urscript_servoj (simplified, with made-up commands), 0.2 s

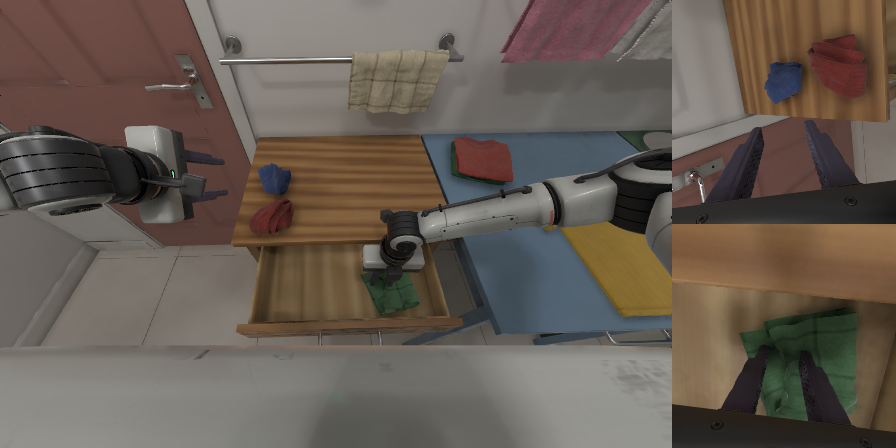R joints 79 30 -119 107 68 -61 -94, 359 -126 723, 0 0 -100, -2 -100 0, 38. L joints 93 71 -98 140 44 -69 -12, 479 244 999, 71 -5 -70, -70 -2 -71, 51. Torso joints 372. Base. Head 0 56. Camera 141 0 1329, 56 0 -83, 0 -100 0
right: servoj([1.3724, 0.5291, -2.0721, 1.8686, 1.1935, -1.0672, -1.6363])
right: rq_move(180)
left: servoj([1.6288, 1.2455, -1.7041, 2.4390, 0.7685, -1.2091, -0.2128])
left: rq_move(153)
set_torso([0.372])
set_base([0.000, 0.000, 0.0000])
set_head([-0.0001, 0.9780])

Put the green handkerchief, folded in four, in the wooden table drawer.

right: servoj([1.3697, 0.5195, -2.0694, 1.8643, 1.1938, -1.0689, -1.6312])
right: rq_move(190)
set_base([0.000, 0.000, 0.0001])
set_head([-0.0015, 0.9752])
